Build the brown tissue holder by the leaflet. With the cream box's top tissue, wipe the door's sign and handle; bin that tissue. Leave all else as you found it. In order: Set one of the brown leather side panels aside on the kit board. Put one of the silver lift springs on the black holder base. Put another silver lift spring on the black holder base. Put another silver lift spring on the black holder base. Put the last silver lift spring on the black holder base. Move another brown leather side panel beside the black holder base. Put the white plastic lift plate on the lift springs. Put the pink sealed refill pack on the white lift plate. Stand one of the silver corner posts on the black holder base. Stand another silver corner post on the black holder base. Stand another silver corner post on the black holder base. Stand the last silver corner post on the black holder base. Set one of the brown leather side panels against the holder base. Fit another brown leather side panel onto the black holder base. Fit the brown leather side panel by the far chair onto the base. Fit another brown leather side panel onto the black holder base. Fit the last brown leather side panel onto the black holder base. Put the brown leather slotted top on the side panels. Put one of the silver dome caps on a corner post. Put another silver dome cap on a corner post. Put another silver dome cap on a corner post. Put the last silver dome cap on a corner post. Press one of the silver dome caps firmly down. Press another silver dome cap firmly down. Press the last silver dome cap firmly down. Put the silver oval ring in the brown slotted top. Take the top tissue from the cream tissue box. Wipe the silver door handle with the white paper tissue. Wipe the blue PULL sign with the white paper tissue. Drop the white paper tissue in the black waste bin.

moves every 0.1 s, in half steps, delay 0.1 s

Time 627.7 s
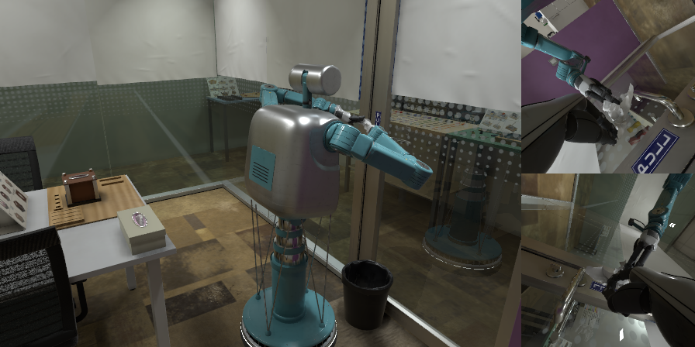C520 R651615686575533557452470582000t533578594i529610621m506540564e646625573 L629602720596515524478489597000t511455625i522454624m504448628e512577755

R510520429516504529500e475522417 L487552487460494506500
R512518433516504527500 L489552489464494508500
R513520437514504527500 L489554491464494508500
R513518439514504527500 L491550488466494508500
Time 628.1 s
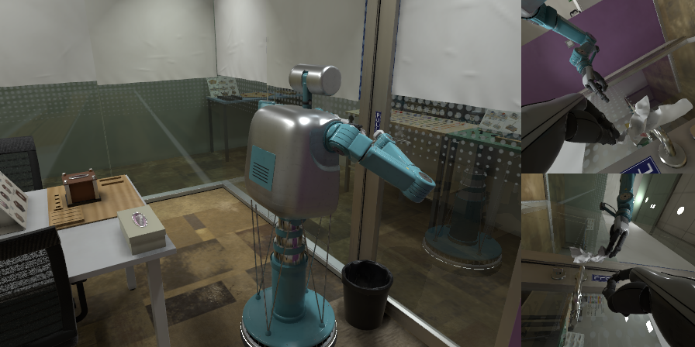C520 R653619672569543559462452579000t533578594i529610621m506540564e641629556 L627614718594527522474514595000t511455625i521453625m504448628e509595756

R517520439516506529500 L493554486466492510500
R523524437518506533500 L497562484467490512500e495580484
R527526436518506535500 L499570486467486514500
R532530432520506539500 L503578484465484518500
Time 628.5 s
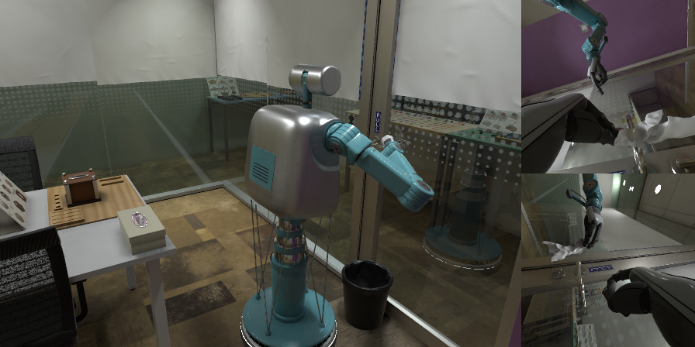C520 R657624658560551562479435573000t533578594i529610621m506540564e632629540 L626627714589540521465534587000t511455625i521453625m504448628e508612752

R540536428522506545500 L509590481463482524500e507612454
R546540423525508549500 L515600479465480528500i499505498e512622435
R548540423527508549500 L517604477466478530500e516622421
R542536430524508545500 L515602477466478530500t504490497i499506498e515614409
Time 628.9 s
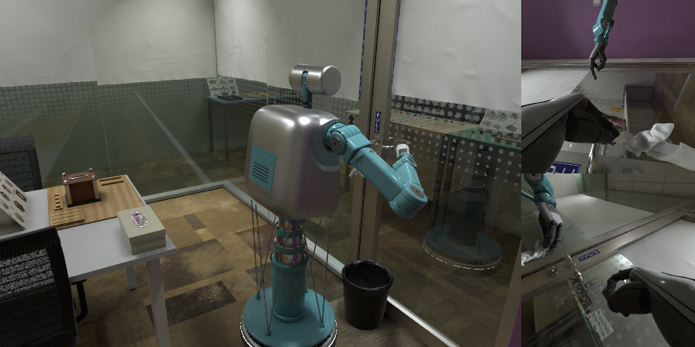C520 R665632643544557570507421560000t533578594i529610621m506540564e620629527 L628648710577561519446546570000t511454625i521452625m504448628e511636740

R535530444518506537500 L515602477465480528500t504488496m501509495e516604399
R524520463511506523500 L517602479465480528500t505487496i499507497e520586399
R513510483505504510500 L517600479465480528500t505486495i498508497e525570402
L515590481469480526500t505484495m500510495
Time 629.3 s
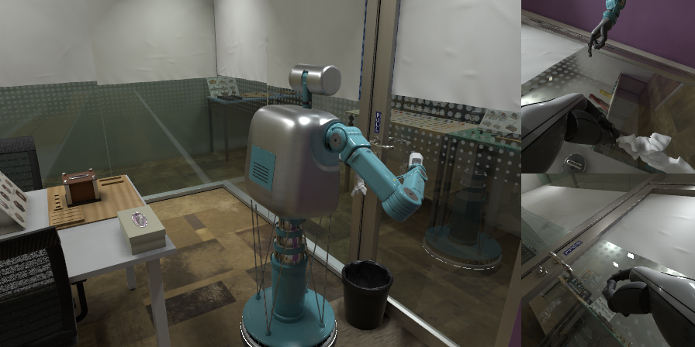C520 R670637634535557574525418552000t533578594i529610621m506540564e615628523 L631670706559580511427548548000t512454625i521453624m504448628e515654720

R500500502500500500500 L511572485475484521500i498508497
L508548492485490513500e516518461
L504522496494496506500t506486496i500508497m501509495
R500500500 Lt506485495m502510495
